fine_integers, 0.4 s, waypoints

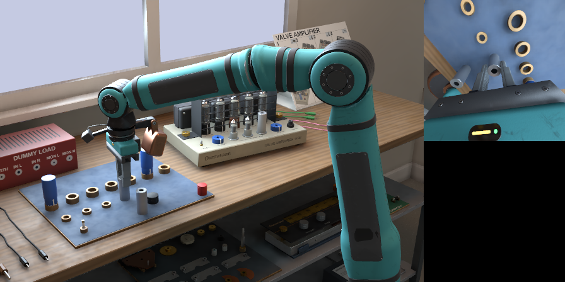R 691 211 67, 0 0 -100, 93 -36 0, 26. Camera -352 1100 762, 59 -70 -40, -76 -64 1
69056,21101,6662,-25882,-17790,-9,2606

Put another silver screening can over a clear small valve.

68936,19766,10635,-25876,-17786,-20,4
